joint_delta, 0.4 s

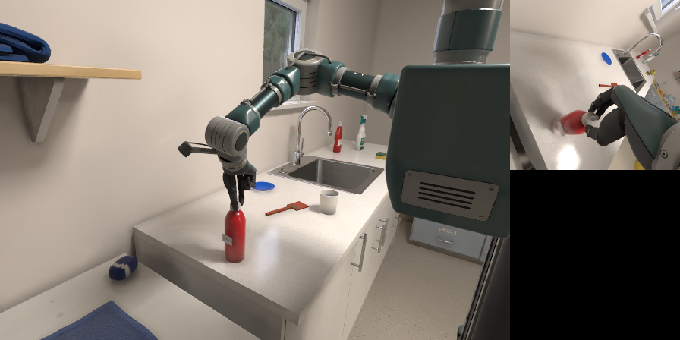R joints 104 5 -116 100 87 -98 149, 465 19 1076, -9 -5 -99, 51 -86 0, 18, tips 15 24 124, 23 60 125, 5 55 124, -10 41 57, -22 41 52. Torso joints 835. Camera 40 545 1375, 55 -78 -29, -81 -58 3

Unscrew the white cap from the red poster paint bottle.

R502575492641283606258485t503527492i498487495m500490495r499501499l500501499 T499
